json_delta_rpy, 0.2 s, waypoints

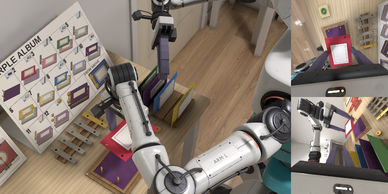R 412 162 1011, -59 76 -27, 30 -11 -95, 24. L 394 374 939, 0 -1 -100, 100 -6 0, 99. Base. Camera -36 867 1915, 37 -51 -77, -80 -59 0

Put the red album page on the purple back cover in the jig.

{"right": {"position": {"x": -3.1, "y": -9.9, "z": -6.6}, "rotation": {"roll": -2.8, "pitch": -8.0, "yaw": 3.0}}, "left": {"position": {"x": -0.5, "y": 20.9, "z": -32.2}, "rotation": {"roll": 0.1, "pitch": -0.3, "yaw": 5.6}, "grip": 0.70}, "base": {"forward": -0.1, "left": 0.0, "turn_left": 0.0}}
